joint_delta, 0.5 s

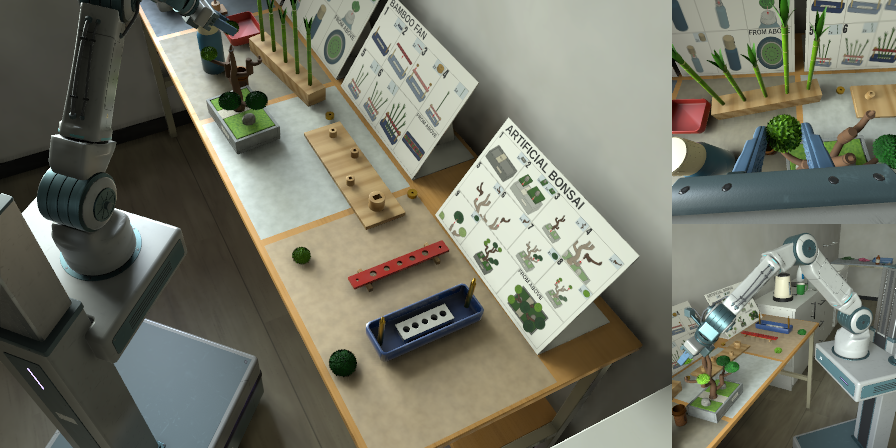R joints -1 38 18 88 -69 48 99, 729 24 256, 53 -45 -72, -65 -76 0, 39. Torso joints 514. Base. Camera -539 -732 1214, 60 21 -77, 34 -94 1

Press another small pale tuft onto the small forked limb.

R477535483495472484540490 B500500500
